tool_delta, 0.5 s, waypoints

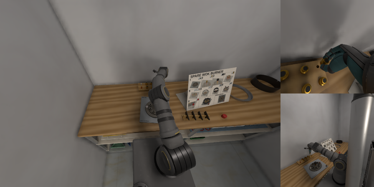R 214 615 700, -14 98 13, 69 0 72, 17, tips 13 25 104, 20 54 105, 6 54 105. Base. Camera 694, 0 76 65, 100 0 0

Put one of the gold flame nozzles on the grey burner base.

R458408420516501418484t501513496i499493498m499494498 B500500500
